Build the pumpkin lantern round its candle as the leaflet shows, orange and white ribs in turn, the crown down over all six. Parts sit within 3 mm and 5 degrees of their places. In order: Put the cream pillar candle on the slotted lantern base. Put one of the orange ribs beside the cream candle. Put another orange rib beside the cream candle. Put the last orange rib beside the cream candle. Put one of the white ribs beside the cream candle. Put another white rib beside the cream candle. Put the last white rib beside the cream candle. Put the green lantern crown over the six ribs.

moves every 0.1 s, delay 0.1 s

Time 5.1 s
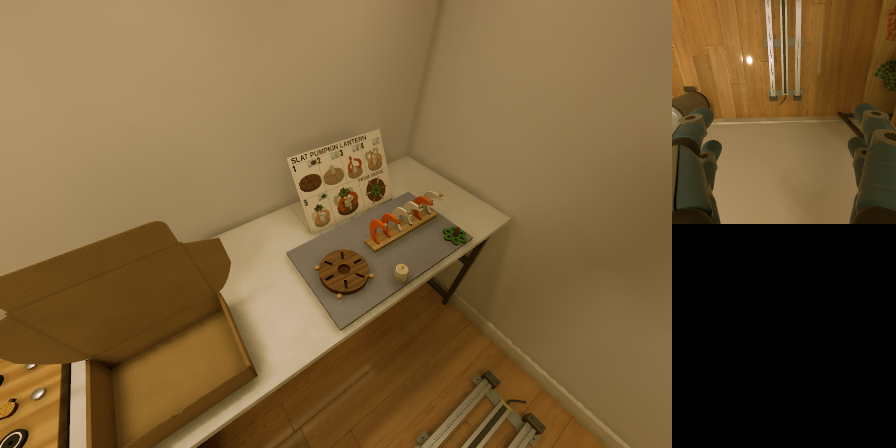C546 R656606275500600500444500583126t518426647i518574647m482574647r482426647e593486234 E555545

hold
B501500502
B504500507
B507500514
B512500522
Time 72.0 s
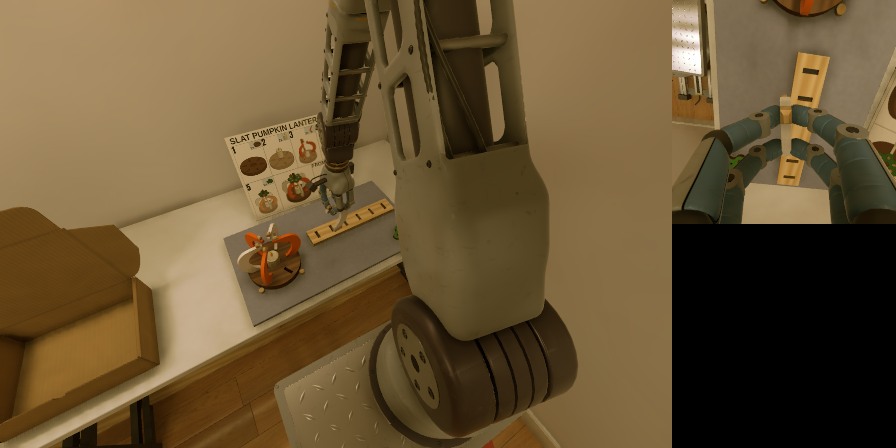C551 R497639374500600501452499588002t518493646i518511646m482511646r482493645e511492334 E473551

R451500460500545501500
R451500460500545501500
R452501461500545501500
R455505463499542501500
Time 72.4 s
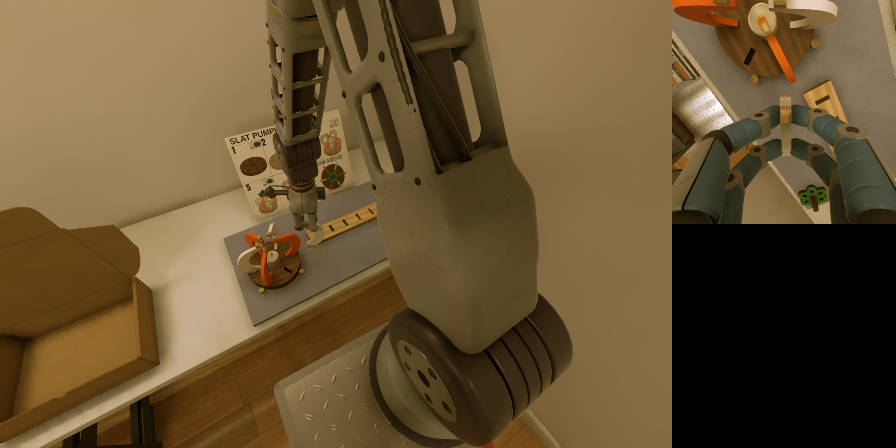C551 R477639358500600502513498599002t518493646i518511646m482511646r482493645e498490325 E473551

R461507468499537501500
R472513477500527501500
R484516487500516500500
R494513495
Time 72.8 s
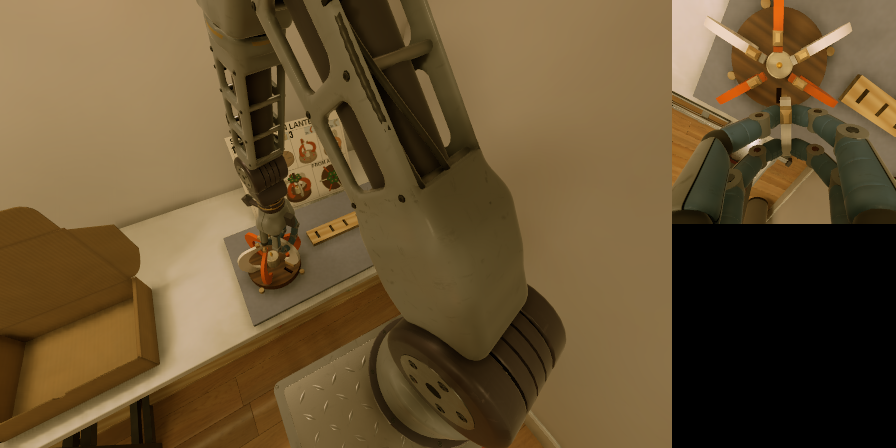C551 R465644348500600502550499586002t518493646i518511646m482511646r482493645e487493321 E473551

R498508499
R500503500500500501500
hold
hold
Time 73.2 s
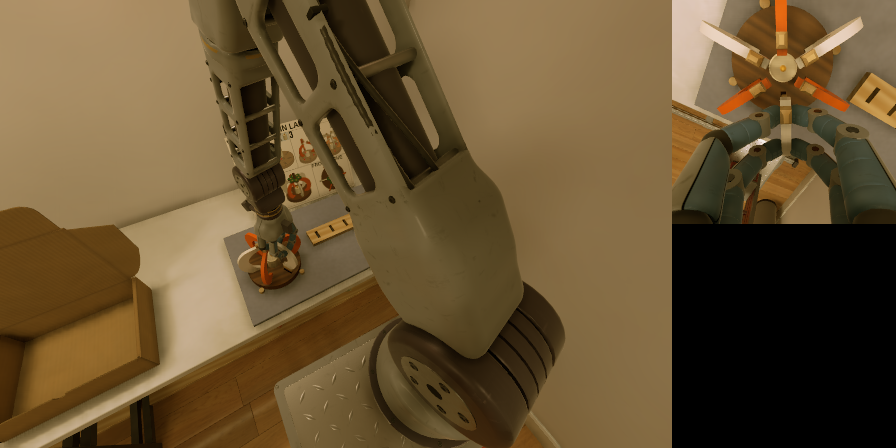C551 R464646348500600501552499586002t518493646i518511646m482511646r482493645e486495322 E473551

hold
hold
R499502500
R498504500
R498506500
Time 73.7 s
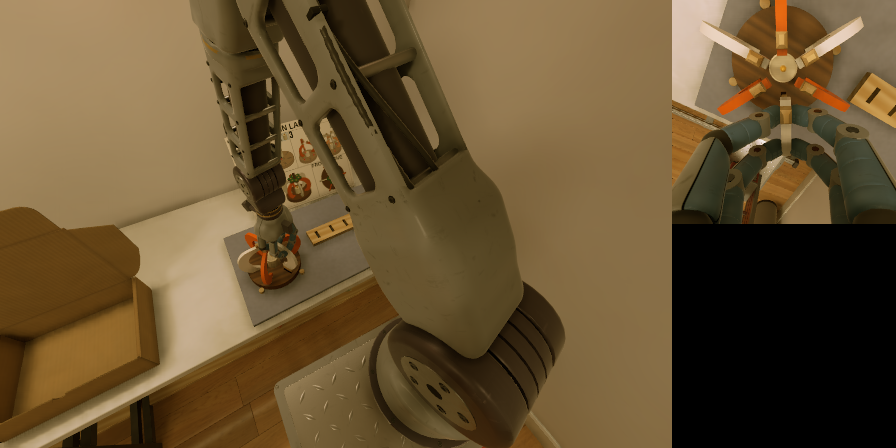C551 R464647348500600501552499586002t518493646i518511646m482511646r482493645e485495323 E473551

R499506500
R499506500
R500506500
R500506500
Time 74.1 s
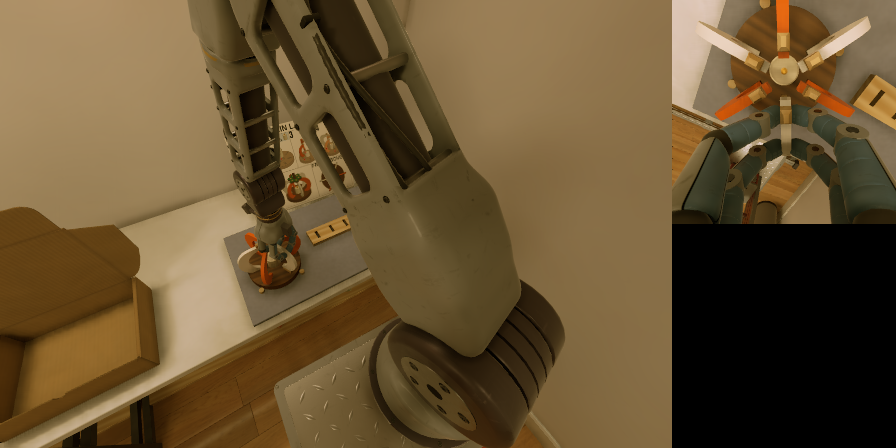C551 R463650348500600501552499586002t518493646i518511646m482511646r482493645e484497324 E473551

R500506500
R500506500
R500506500
R500505500
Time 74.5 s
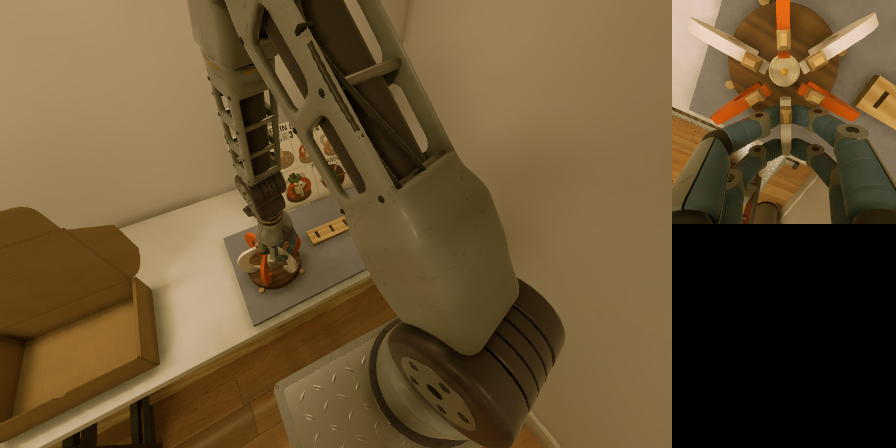C551 R463652348500600501552499586002t518493646i518511646m482511646r482493645e483499325 E473551

R500504500t500531479m500457466r500541467
hold
R500500500
hold
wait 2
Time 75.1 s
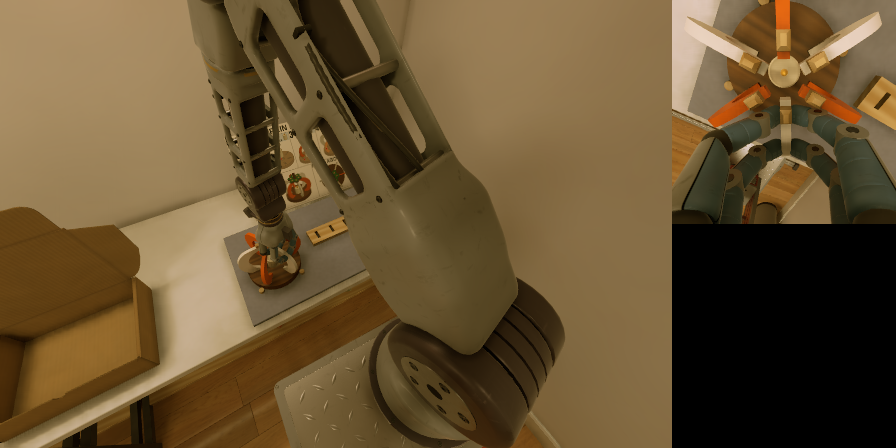C551 R463653348500600501552499586002t518493646i518511646m482511645r482493645e483499325 E473551

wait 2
Rt500518490i500471484m500473484r500526485
R500499500t500502499i500497499m500497499r500503499
Rt500499500i500500501m500500501r500500501
Ri500501500m500500499r500500499
Rt500500499m500500499r500500499
Rt500500499i500500499m500500499r500500499
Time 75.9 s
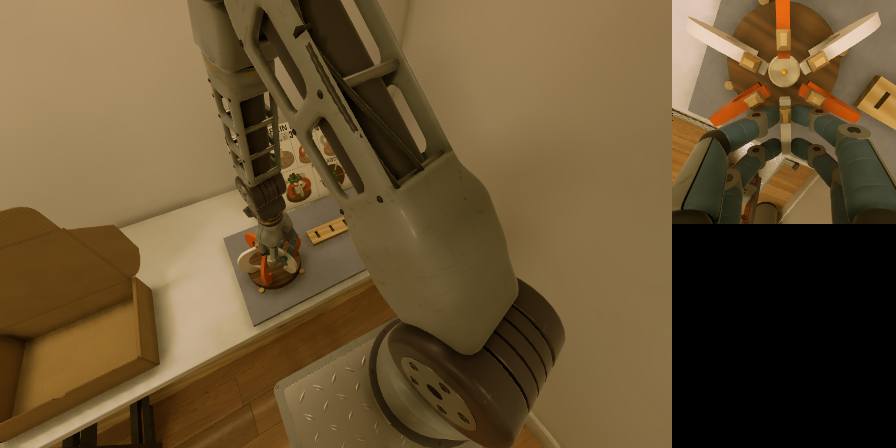C551 R463652348500600501552499586007t518490646i518513647m482513646r482490646e483499325 E473551

R500499500t500496499i500503499m500503499r500497499
R500497500t500490500i500508499m500509500r500490500
R501489500t500487501i500512500m500512501r500486501
R502481500500501500500t500487501i500512500m500513501r500486501
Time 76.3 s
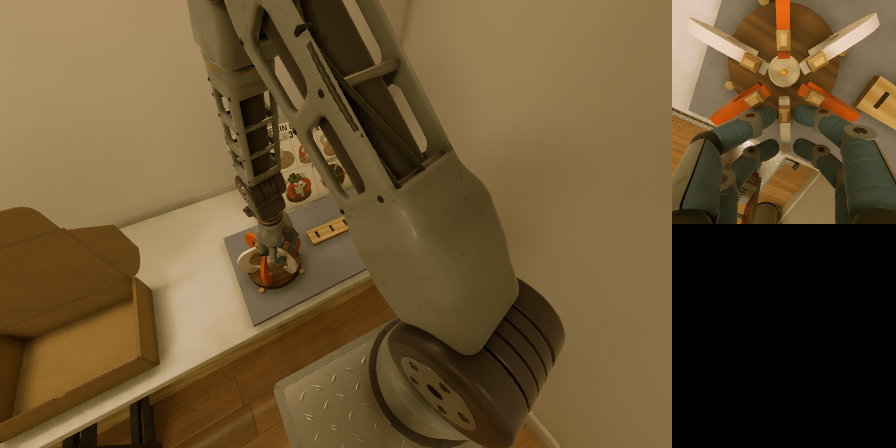C551 R464651348500600501552499586023t518481646i518520646m482521646r482482646e484498324 E473551

R511476504499505499500t500489501i500511501m500512501r500488501
R524477509498509497500t500491500i500509500m500510500r500490500
R542487516496515495500i500505500m500505500
R556499520495520494500m500501500
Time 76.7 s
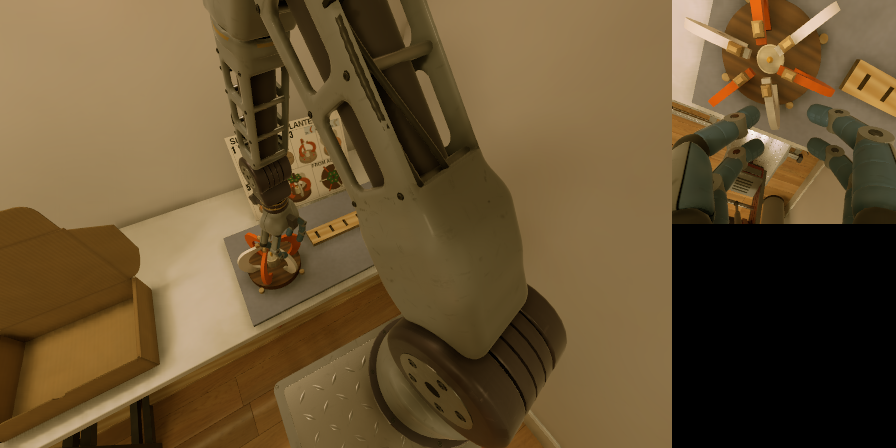C551 R473642351503600499562499579047t518469647i518531646m482533646r482469647e492492324 E473551

R563509523494523494500
R564511523494524494500
R564513524493524495500
R565514524493524495500
